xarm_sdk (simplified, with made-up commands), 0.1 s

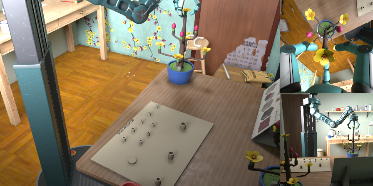R 580 216 370, 0 0 -100, -100 0 0, 53, tips 0 -35 140, 30 17 139, -30 17 140. Base. Camera 248 -1156 824, 7 83 -55, 100 -8 0
arm.set_servo_cartesian([580.0, 216.0, 370.5, -179.7, 0.1, -90.2])
arm.set_gripper_position(303)
arm.move_thumb(0.0, -34.8, 140.0)
arm.move_index(30.1, 17.4, 139.3)
arm.move_middle(-29.9, 17.2, 139.5)
base.move(0.0, 0.0, 0.0)

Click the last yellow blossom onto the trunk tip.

arm.set_servo_cartesian([580.1, 216.1, 374.5, -179.7, 0.1, -90.2])
arm.set_gripper_position(308)
arm.move_thumb(0.0, -34.8, 139.8)
arm.move_index(30.6, 17.1, 139.4)
arm.move_middle(-29.9, 17.8, 139.6)
